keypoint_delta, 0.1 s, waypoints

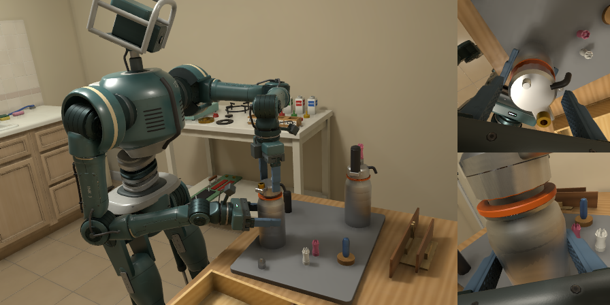R 80 528 977, 98 16 6, 6 0 -100, 75. L 75 424 975, -2 100 -1, 28 0 -96, 78. Base. Camera 631, -3 32 95, 100 9 0

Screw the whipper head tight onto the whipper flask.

R499500500502500491500500510 L500512500500501500501501500 B500500500
